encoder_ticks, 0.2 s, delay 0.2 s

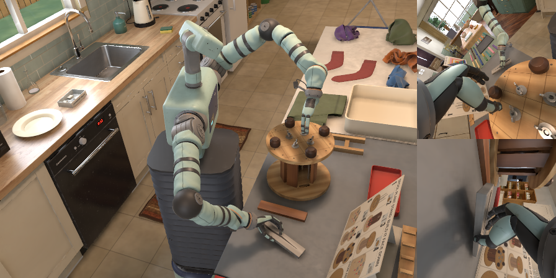R joints 27 87 -83 122 -43 -45 87, 364 -353 33, 64 -31 -70, 53 84 11, 31, tips 15 17 104, 20 69 105, 4 52 102. L joints 129 34 -121 82 -17 54 92, 462 -47 327, 0 0 -100, 18 98 0, 56, tips 13 -5 104, 18 -74 105, 3 -74 105. Torso joints 296. Base. Camera 414 -1307 1234, -21 77 -60, 98 19 -11
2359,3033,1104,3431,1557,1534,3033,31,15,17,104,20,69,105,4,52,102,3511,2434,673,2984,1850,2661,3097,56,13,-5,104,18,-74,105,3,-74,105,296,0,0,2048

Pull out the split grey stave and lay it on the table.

2365,3007,1078,3404,1541,1519,3052,16,19,49,92,17,37,96,4,53,102,3512,2434,673,2983,1850,2662,3098,56,13,-4,104,18,-74,105,3,-74,105,295,0,0,2048
